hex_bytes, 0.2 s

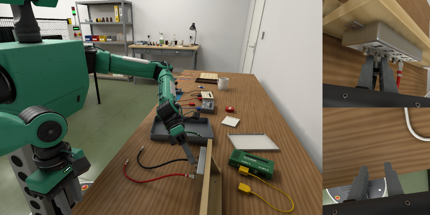R -212 385 299, 9 100 -3, -33 0 -94, 26. L 107 430 498, 39 60 -70, -22 -67 -71, 11. Base. Camera 511, 0 41 91, 100 0 0

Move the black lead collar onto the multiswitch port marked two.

800800800800800800C2E7FC803801A917F39C2EF5800800800
